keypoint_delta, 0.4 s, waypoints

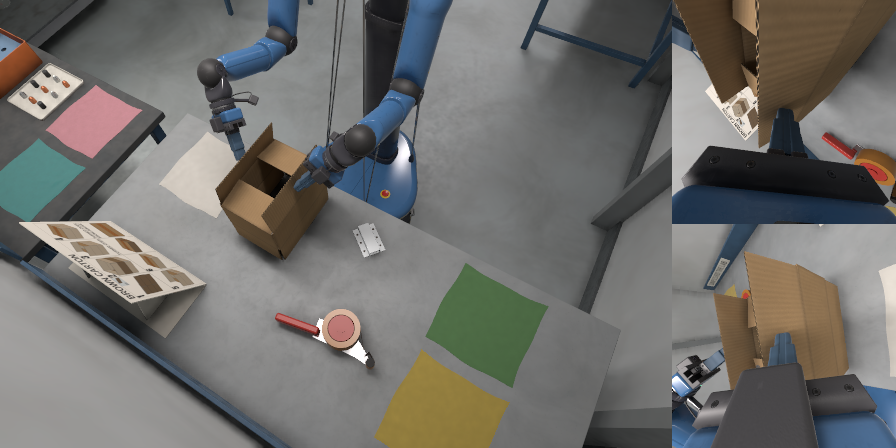R -315 969 680, 23 67 -70, -65 64 40, 0. L -144 968 579, -72 68 -12, 66 64 -39, 0. Base. Camera 1239, -4 90 43, 100 5 0

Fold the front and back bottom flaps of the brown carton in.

R502497499500501501501501502 L499498500500499503500499502 B500500500
